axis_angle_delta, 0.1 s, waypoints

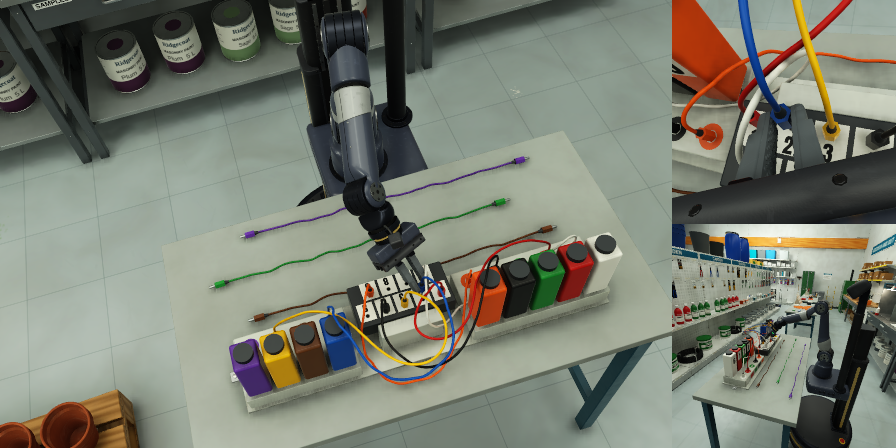R 578 -5 154, 63 30 -71, 43 -90 0, 15. Base. Camera 1222 -237 1443, -55 7 -83, 27 96 -10

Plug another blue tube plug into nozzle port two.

position: 0.4 0.2 0.0; rotation: 0.30 -0.95 0.03 0.1; gripper: 0.0
base: 0.0 -0.1 0.0
